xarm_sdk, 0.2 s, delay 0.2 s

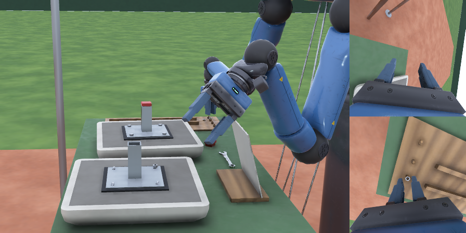R 115 -735 55, 1 0 -100, 94 35 1, 23. L 552 387 312, 72 26 -64, 69 -17 71, 60. Base. Camera 872 1318 587, -26 -93 -25, -96 27 1
right.set_servo_cartesian([115.1, -735.1, 54.5, 179.7, 0.1, 110.6])
right.set_gripper_position(207)
left.set_servo_cartesian([551.6, 387.4, 312.0, 132.1, -17.5, 94.5])
left.set_gripper_position(545)
base.move(0.0, 0.0, 0.0)

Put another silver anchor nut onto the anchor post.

right.set_servo_cartesian([115.1, -734.9, 32.7, 179.7, 0.2, 110.6])
left.set_servo_cartesian([551.5, 387.4, 311.8, 132.1, -17.5, 94.5])
